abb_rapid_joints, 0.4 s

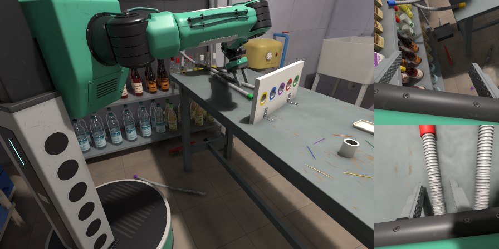R joints 98 40 -117 73 -95 93 -22, 670 -431 819, -17 -44 -88, -82 56 -12, 42. L joints 65 65 -22 113 -87 88 -28, 560 345 1151, 58 -45 -68, -81 -43 -40, 110. Torso joints 528. Camera -357 -623 1148, 77 40 -50, 44 -90 -3
T_ROB_R: MoveAbsJ [97.7,40.3,-116.9,73.2,-95.3,93.0,-22.0], vmax, fine, tool0;
T_ROB_R: g_MoveTo 42.5;
T_ROB_L: MoveAbsJ [64.8,64.9,-22.1,113.2,-87.0,87.7,-27.9], vmax, fine, tool0;
T_ROB_L: g_MoveTo 110.0;
Set_torso [528.3];

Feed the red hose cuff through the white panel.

T_ROB_R: MoveAbsJ [97.6,40.3,-116.9,73.2,-95.3,92.9,-22.0], vmax, fine, tool0;
T_ROB_R: g_MoveTo 2.4;
T_ROB_L: MoveAbsJ [64.8,64.9,-22.2,113.1,-87.1,87.8,-28.0], vmax, fine, tool0;
